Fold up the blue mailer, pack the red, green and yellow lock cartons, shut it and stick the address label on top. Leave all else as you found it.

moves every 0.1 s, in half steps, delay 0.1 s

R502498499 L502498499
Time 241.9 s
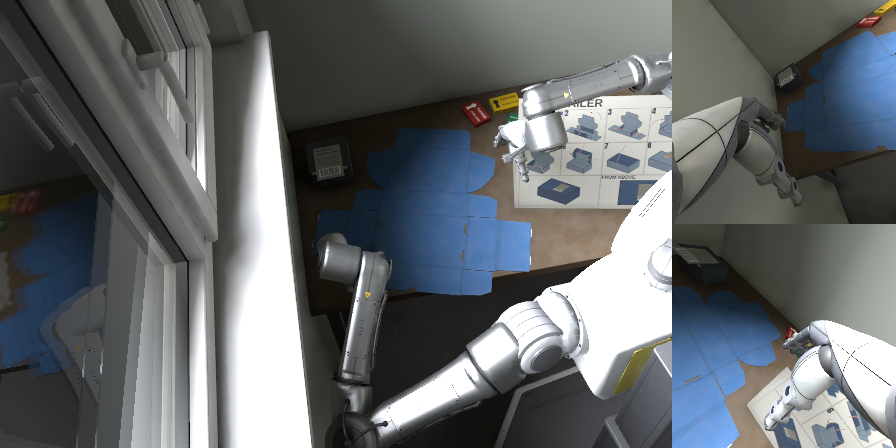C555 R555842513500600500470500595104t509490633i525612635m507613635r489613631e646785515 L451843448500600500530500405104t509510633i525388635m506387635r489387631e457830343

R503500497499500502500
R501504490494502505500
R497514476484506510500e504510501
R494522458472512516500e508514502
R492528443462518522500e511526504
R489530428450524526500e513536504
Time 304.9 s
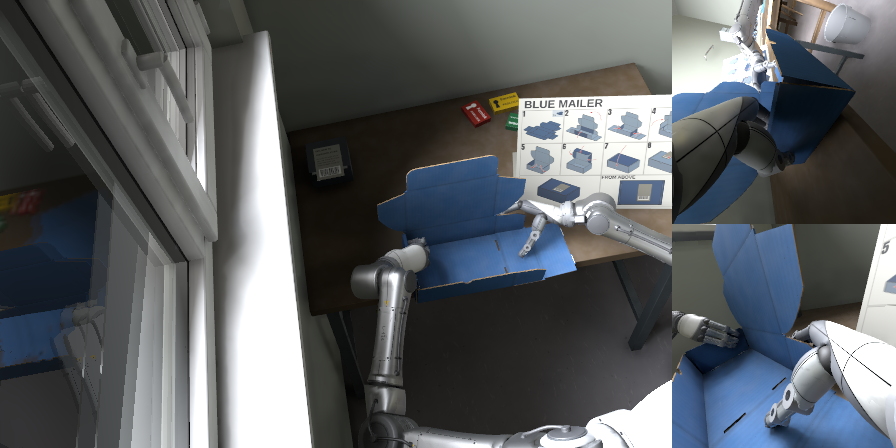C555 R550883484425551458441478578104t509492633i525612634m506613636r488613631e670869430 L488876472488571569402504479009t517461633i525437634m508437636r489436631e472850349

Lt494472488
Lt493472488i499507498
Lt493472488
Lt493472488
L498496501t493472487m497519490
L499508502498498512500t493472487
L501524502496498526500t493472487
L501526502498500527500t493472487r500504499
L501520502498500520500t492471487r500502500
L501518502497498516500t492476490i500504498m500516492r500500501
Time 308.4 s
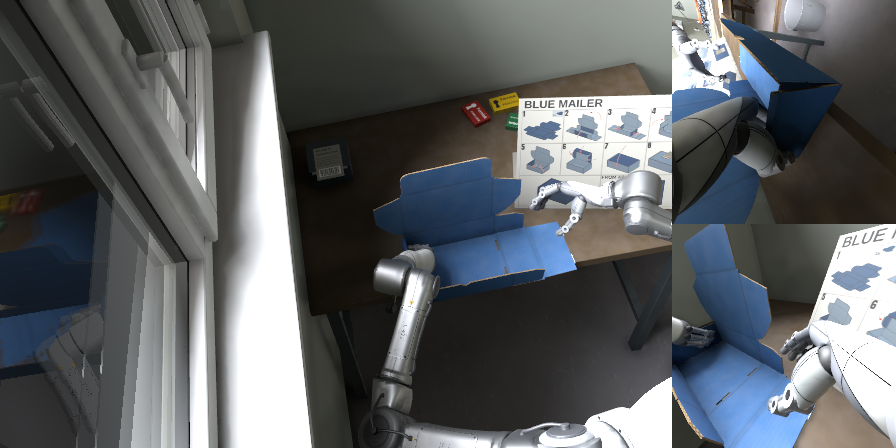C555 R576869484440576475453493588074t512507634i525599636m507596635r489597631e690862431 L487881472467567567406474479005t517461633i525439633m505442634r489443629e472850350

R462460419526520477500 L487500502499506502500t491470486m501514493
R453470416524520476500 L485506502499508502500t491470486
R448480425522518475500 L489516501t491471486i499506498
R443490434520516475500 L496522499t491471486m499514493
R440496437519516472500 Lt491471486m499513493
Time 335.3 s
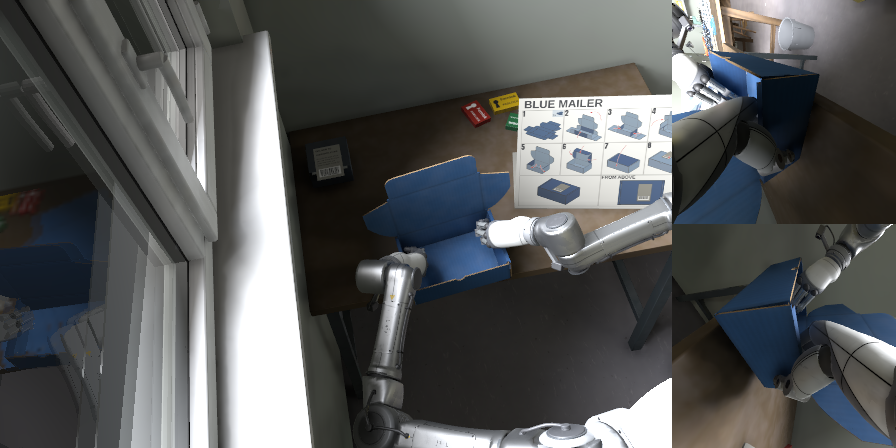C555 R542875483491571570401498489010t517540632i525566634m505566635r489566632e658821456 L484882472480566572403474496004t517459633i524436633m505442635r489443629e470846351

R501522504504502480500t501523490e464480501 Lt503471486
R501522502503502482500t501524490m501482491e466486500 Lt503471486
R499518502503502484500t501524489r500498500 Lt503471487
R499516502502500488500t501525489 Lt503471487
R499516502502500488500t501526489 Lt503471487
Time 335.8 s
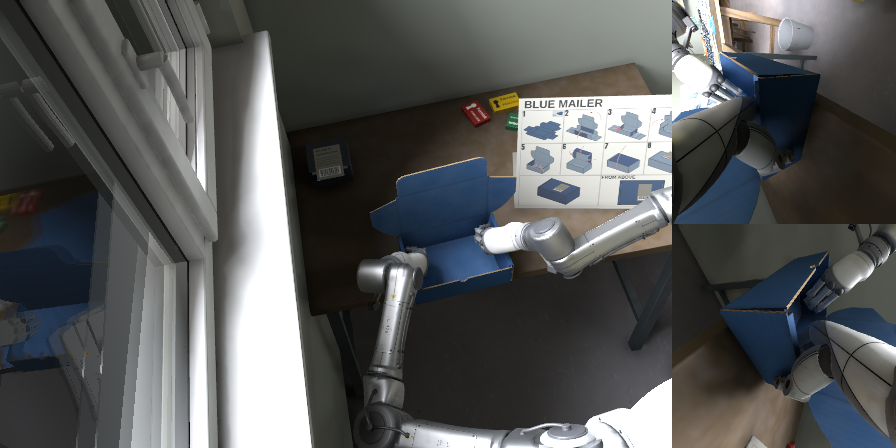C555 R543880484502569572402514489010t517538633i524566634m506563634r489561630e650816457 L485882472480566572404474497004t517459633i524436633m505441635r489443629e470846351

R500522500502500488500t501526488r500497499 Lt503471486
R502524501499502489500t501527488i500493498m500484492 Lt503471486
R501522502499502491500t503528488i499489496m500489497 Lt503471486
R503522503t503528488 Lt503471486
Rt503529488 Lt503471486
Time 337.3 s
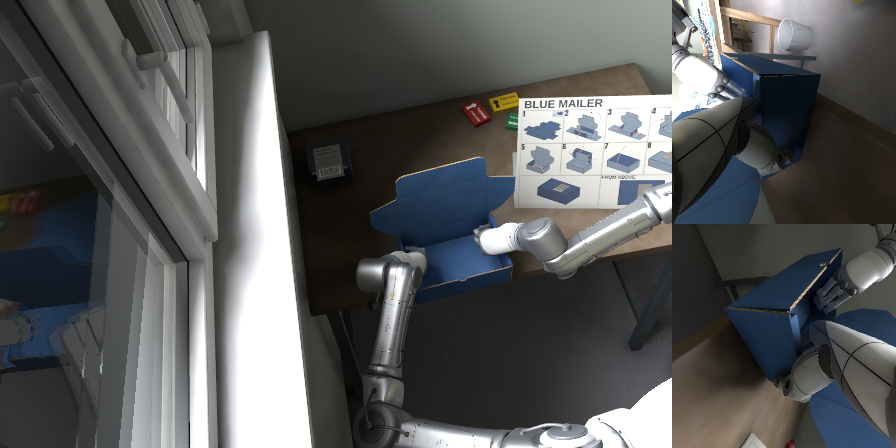C555 R543881485507568573403522489005t517540632i524562632m506560635r489559630e646813457 L484882473479567572404474497004t517459633i524436634m505441635r489443629e470846352

R503494545497492510500t502526489m499487495r500498499 L507502525499492502500t503472487
R504494556497488510500t502526489i499489496r500497499 L509502532499488502500t503472487
R503494564497486510500t502526488r500496499 L510502535500486500500t503472487
R502494568497486510500t502526488e506492502 L510502536500486500500t503472487
R501492565499488510500t502528488i499488496m500485494e498492501 L508502536499486502500t503472487
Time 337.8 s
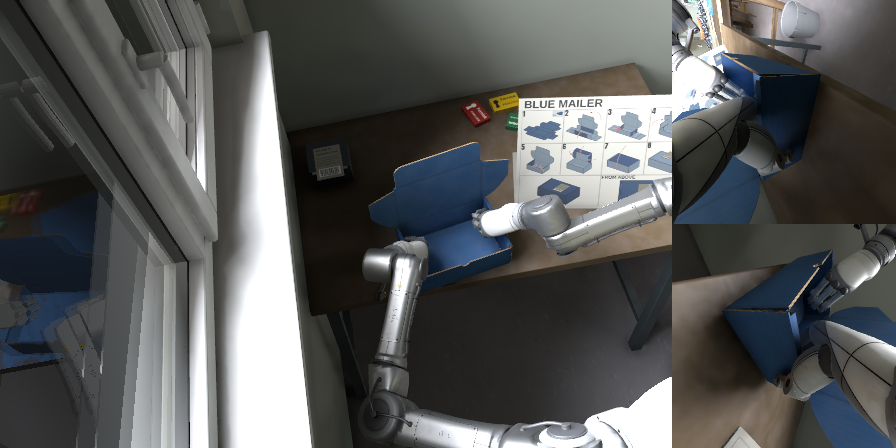C555 R542881500493570571404514477004t517540633i524561633m505560636r489559631e651812457 L485882482472567569404474486004t517458633i524436634m505441635r489443629e474847359

R500492561499488510500t502528488r500495498 L508502534499488502500t503472487
R502494553497490510500t502528487m500485493 L510502530499488502500t503472487
R502494540498492508500t502528487i498489495 L508502521499490502500t503472487
R501494530t502529487 L506502514500494500500t503472487
R500494515501498502500t502528487 Lt503472487
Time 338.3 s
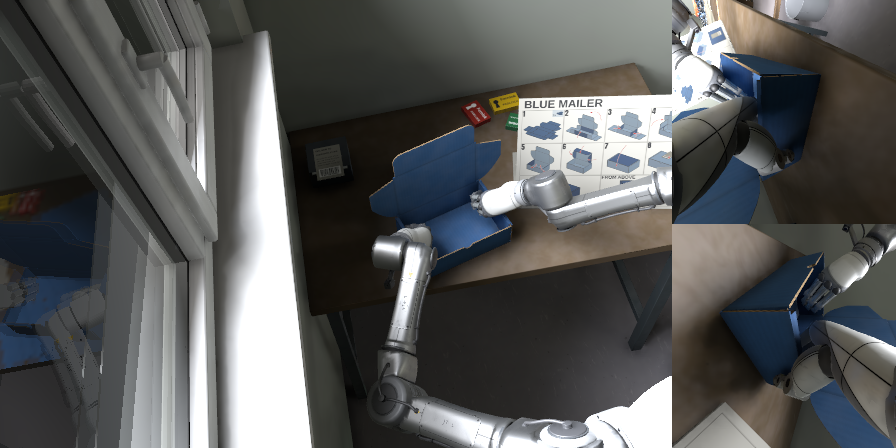C555 R541880512484570569405508469004t517540633i524560633m507560636r489560631e649809457 L487882489466567566406474477004t517458633i524436634m505441635r489443629e478847366

R501496504t502528487 L502502501t503472487
R502496501499500502500t502529487 Lt503472487
Rt502529487 Lt503472487
Rt502528487 Lt503472487
Rt502528487m499485492r500494497 Lt503472487
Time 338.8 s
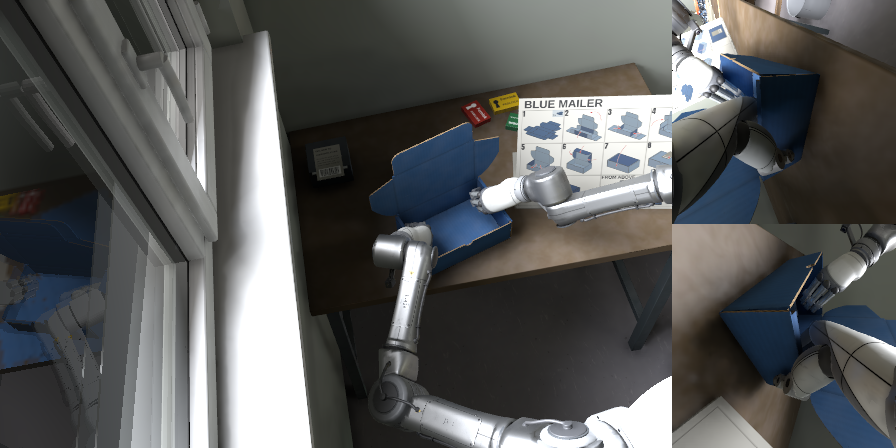C555 R541880513483570569406508468004t517540633i524560633m507560636r489560631e649809457 L487882489466567566406474477004t517458633i524436634m505441635r489443629e478847366

R501504498501502496500t502528487 Lt503472487
R501510498505502491500t502528487 Lt503472487
R501510498505502489500t502528488i499490496 Lt503472487
R501512498506500487500t503529487r500496498 Lt503472487
R501516498504500487500t503529487 Lt503472487
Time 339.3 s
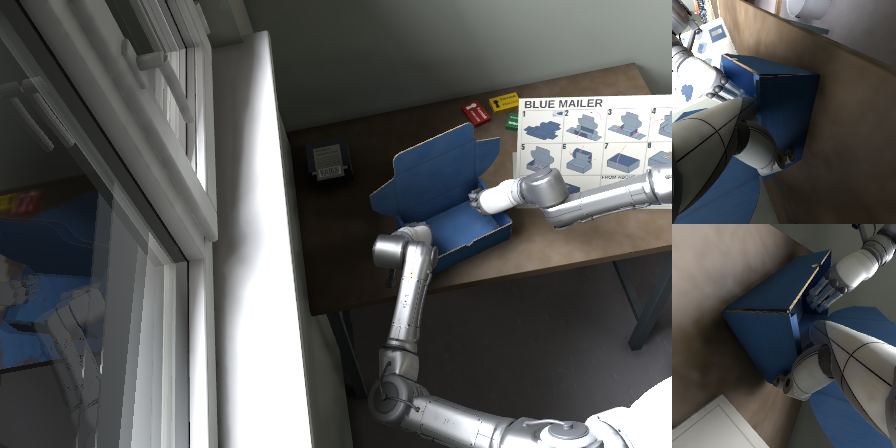C555 R541881513488569572406516469004t517539633i524560633m508559635r489558630e645806457 L487882489466567566406474477004t517458633i524436634m505441635r489443629e479847366

R501520498504502487500t503529487 Lt503472487
R502524499504502489500t503530487r500498500 Lt503472487i499514495
R504524499504500489500t503531486m498488495r499500500 Lt503472487
R504524499500500492500t504531486 Lt503472487
Rt504531486r500499500 Lt503472487
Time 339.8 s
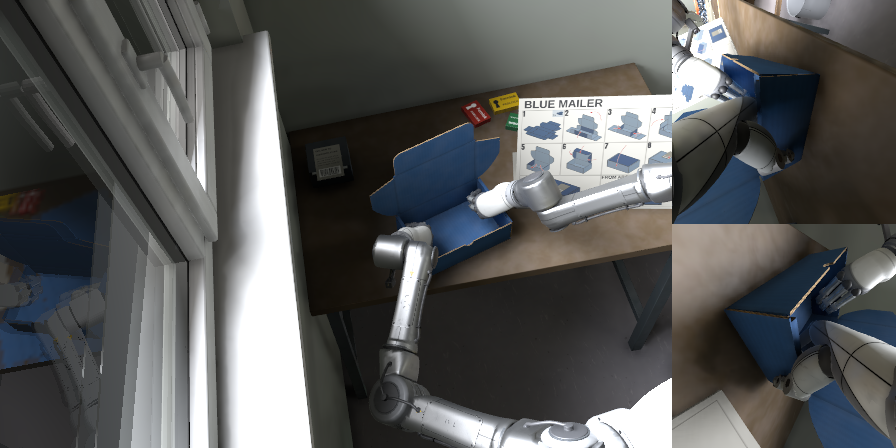C555 R541881513494566575408526470005t517538633i524559633m507558635r488557629e640803456 L487882489466567566406474477004t517458633i525436634m505441635r489443629e479847366

Rt504531486r501500500 Lt503472487
Rt504531486i499490496 Lt503472487
Rt503525490i499492497m499491496r500499500 Lt503478491i498511496m500509496
R502512501t501510497i500497499m499496499r499500500 L500502500t501491497i499504499m500503499
R500500500500500500500t500499500i500501500m500501500 L502500501t500501500i501500500m500499500
R500498500r500501500 L501498502500500500500i501499500r500499500
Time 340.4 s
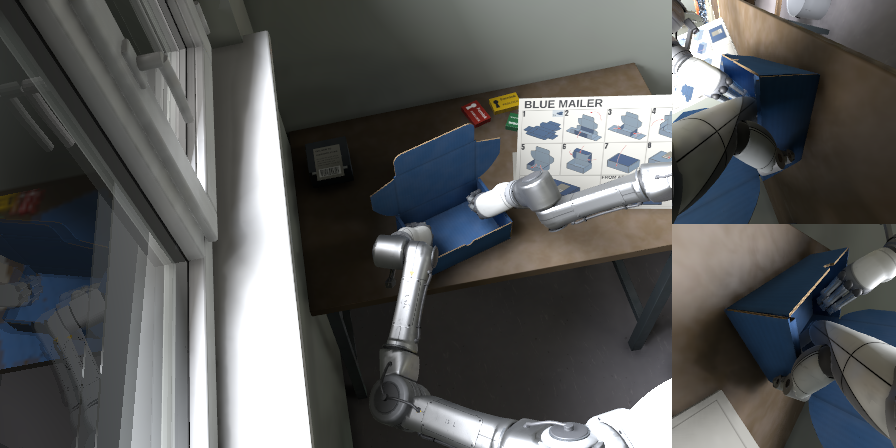C555 R541881513494567574408526469006t516537634i524559633m507558635r489556629e640802456 L487882489466567566406474477005t517459633i524435634m505440636r489443629e479847366

R502496501i500501500m501502500r500502500 L502496501m500499500r500498500
Rt500500499i500501500 Lt500500499i500499500m500499500r500498500
R504494495t500499499i500503500m500503500r500503500 L503492497t500501500i500497500m500497500r500497500
R502494494t499495500i500509501m500508500r500509501 Lt499507500i500492500m500492500r500491501
R503492497499500502500t498491501i501515502m499513500r500510501 L502492499t498512501i500487501m500487500r500489501
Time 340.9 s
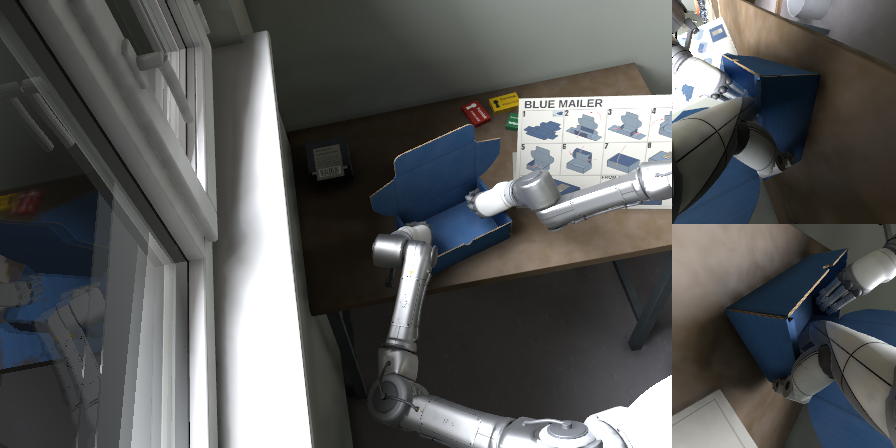C555 R541881513494566575408526469012t516534633i524563633m507562635r489559629e640802456 L487881490466567566406474477011t517462633i525432634m505438636r489440629e478847366

R506488500496496511500t498489501i501515502m499514500r500511501 L502488499503494490500t498514501i500487501m501486500r500489501
R512484502492494520500t498490500i501514501m499513500r500512501 L502482501506486479500i500491501m501490500r500488501
R516482503488492526500t498490500i500512500m500511500r500512501 L504480501508484473500i500497500r500491501
R515478500487490527500t498490500i500512500m500511500r500513501 L504476501508484473500
R515468492491492522500t498489500i500511500m500511500r500514500 L505466491506486479500i500502500
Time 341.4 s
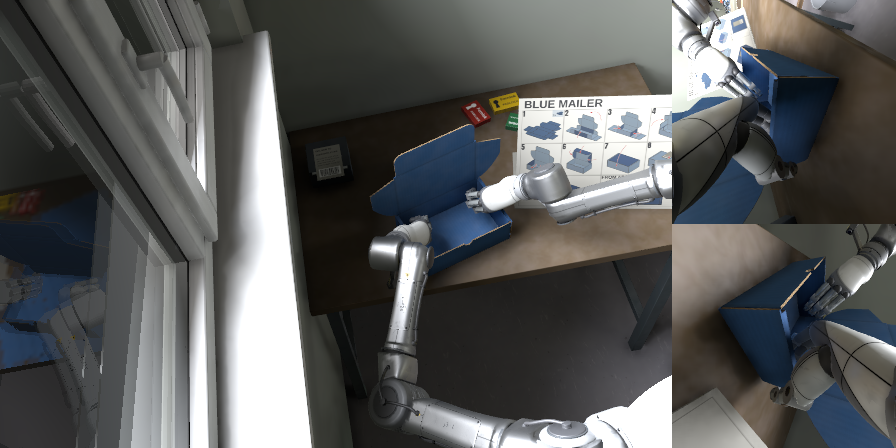C555 R542877514481569570407510464048t513519634i525585635m507582635r488579631e648804458 L487878490470569566406490468041t514477634i525418635m506422636r489422631e478849364

R517452480495496515500t498490500i500510500m500510500r500514500 L510454482505490485500i500502500
R518436470498498508500t499494500i500505500 L514436469504494493500i500503500
R516430463499498504500i500501500 L519424460503496497500
R506452475498498512500 L532422449507490498500
R496484493497496524500i500498500 L547428441514482496500
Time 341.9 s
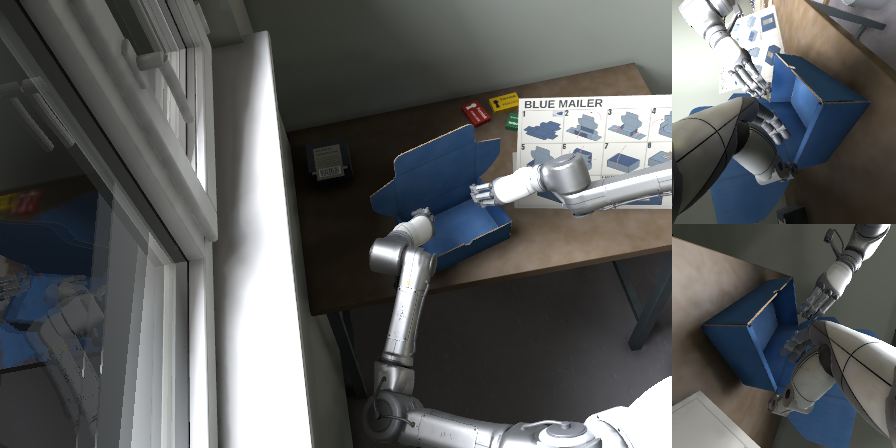C555 R545862507469569566408497461070t512508634i525596635m507593635r488594631e662802459 L491861481470568567409501459040t514477634i525421635m506421636r489421631e474849356

R511506512489494528500i500498500 L557438436516474495500
R531508522482492524500 L563448431517472493500e534566464
R530504518482494517500 L567462426517472491500e551580470
R518500510488496511500 L570478421516472490500
R506500502492498506500 L573504426512474489500
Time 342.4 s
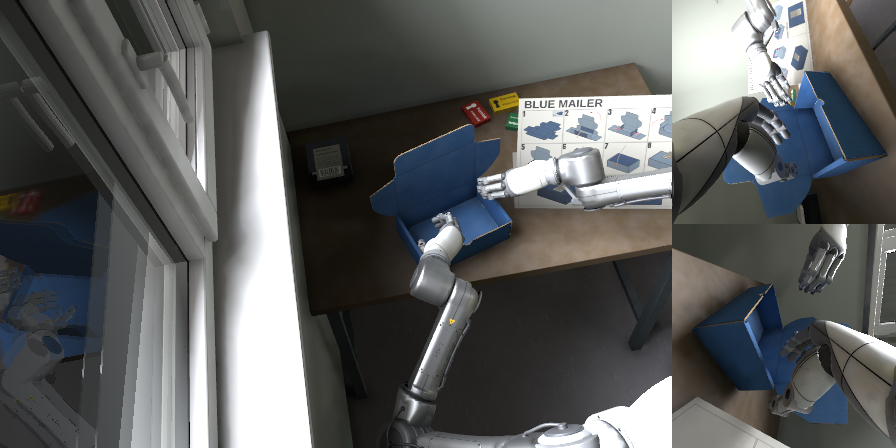C555 R548863510454569555413475458069t512508634i525594635m507593635r488594631e668808458 L507848463459561568422515439040t514477634i525421635m506421636r489421631e483866346

L574528437506476487500
R500500500500500500500 L573552466492482485500
L566562495481492486500
L547550517480498490500
L526526523485502495500
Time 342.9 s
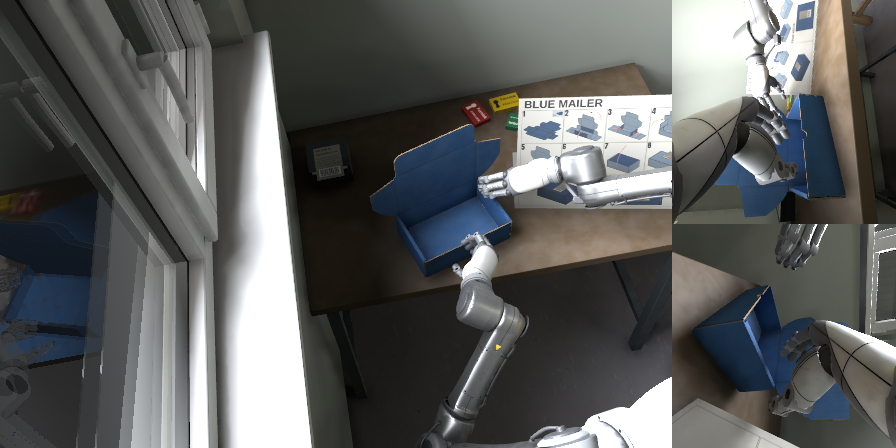C555 R548863510453569554413474458069t512508634i525594635m507593635r488594631e668807458 L523859455458569559433519429040t514477634i525421635m506421636r489421631e497879345

L512508514490502497500
L505500504
hold
hold
hold
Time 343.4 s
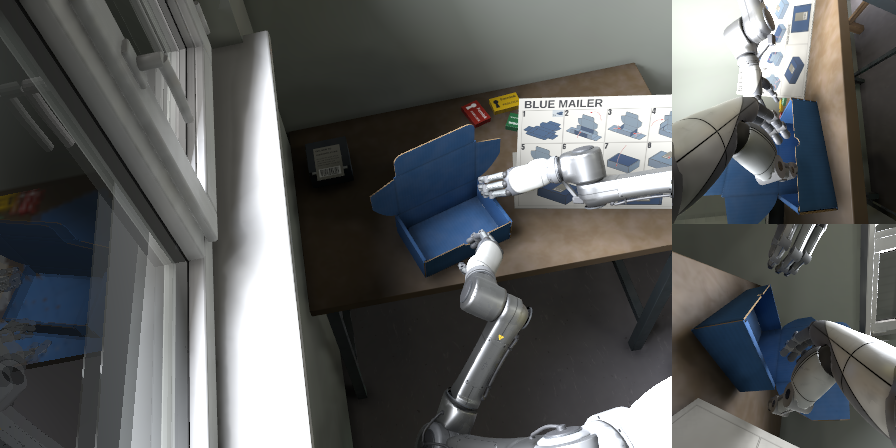C555 R548864510453569554413474458069t512508634i525594635m507593635r488594631e668807458 L525862458460573555432517428040t514477634i525421635m506421636r489421631e499878350

hold
R501498496
R502496494 L501496496
L502494494
L501496496
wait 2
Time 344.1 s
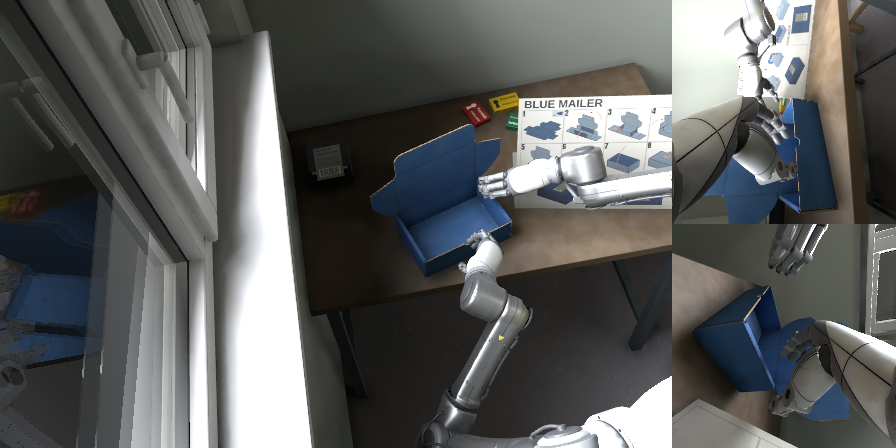C555 R548863510453569554413474458069t512508634i525594635m507593635r488594631e668807458 L525861458460573555432517428040t514477634i525421635m506421636r489421631e499878350

L501496498
R501492496e494494500 L501492498e503496503
R501482496e494484500 L501482498e503486503
R501472498e494474500 L501474498e504474501
R502464499e492464500 L501464498e502464501
R501456496e494456500 L501456498e501458502
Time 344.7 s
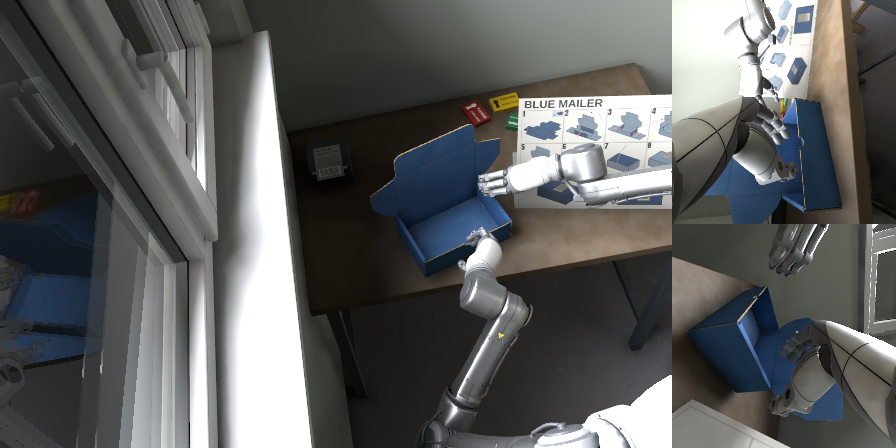C555 R548860510453569554413474458069t512508634i525594635m507593635r488594631e668804458 L525858458460573555432517428040t514477634i525421635m506421636r489421631e499875350

R501448496e494450500 L501448498e498452508
R501444498e493446502 L503444497e497450510
R502450499e493450502 L501450498e498454506
R501454498e494456500 L501456498e499456504
R501456498e494458500 L501458498e499458504
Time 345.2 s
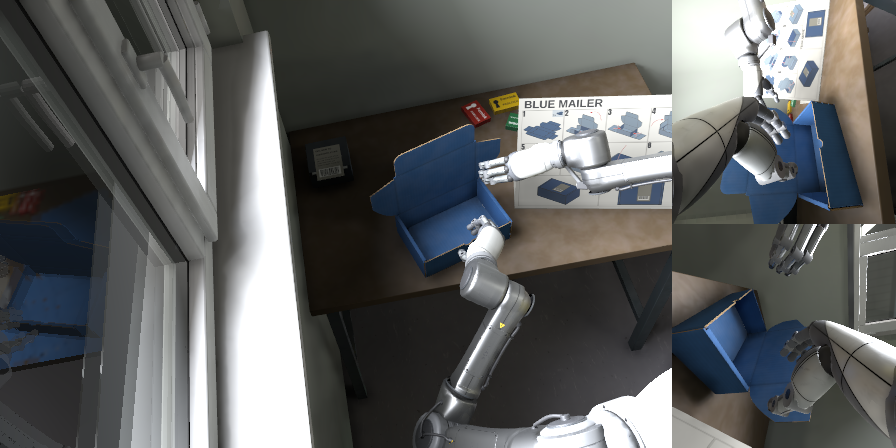C555 R548847510453569554413474458069t512508634i525594635m507593635r488594631e669791458 L525845458460573555432517428040t514477634i525421635m506421636r489421631e499863351

R501458498e492460500 L501458498e501460502
R503462497e494462500 L501460498e502460501
R501458496e494460500 L503458497e501458502
R501456498e492458500 L503458497e499458502
R501458498e491458501 L501458498e501458502
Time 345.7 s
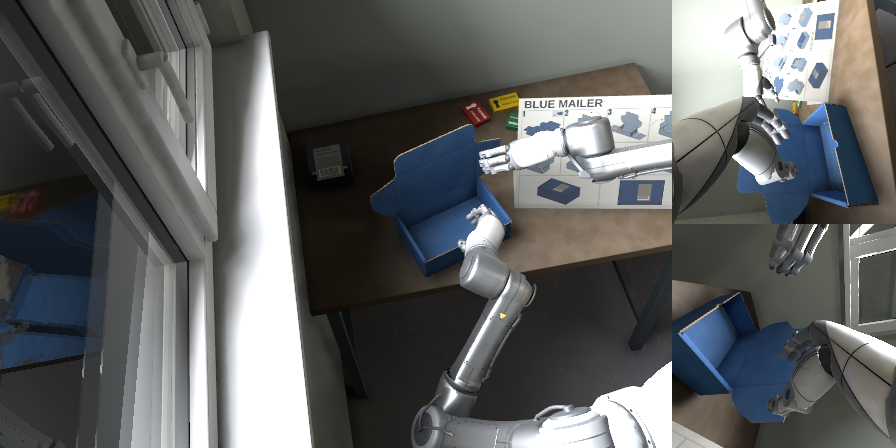C555 R548837510453569554413474458069t512508634i525594635m507593635r488594631e669781458 L525834458460573555432517428040t514477634i525421635m506421636r489421631e499852351

R501458496e494458500 L501456498e501458502
R501458496e494458500 L501456498e501458502
R502456499e492456500 L501456498e499456502
R501454498e491456501 L501456498e499456502
R501454496e491456501 L501454498e499456504
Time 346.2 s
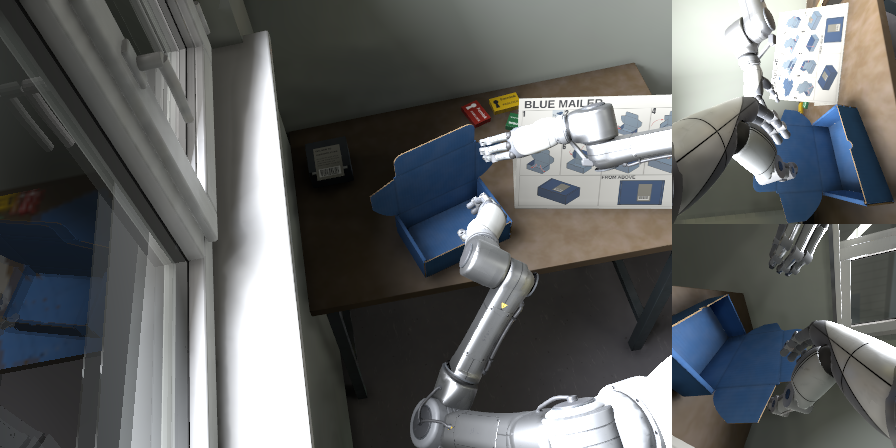C555 R548826510453569554413474458069t512508634i525594635m507593635r488594631e669770458 L525823458460573555432517428040t514477634i525421635m506421636r489421631e499841351

R501460496e492460500 L501458498e501458502
R501456498e492458500 L501458498e501458502
R501456498e491458501 L502458499e501458502
R501458496e494458500 L501458496e499458502
R501458496e494458500 L501456496e499458504
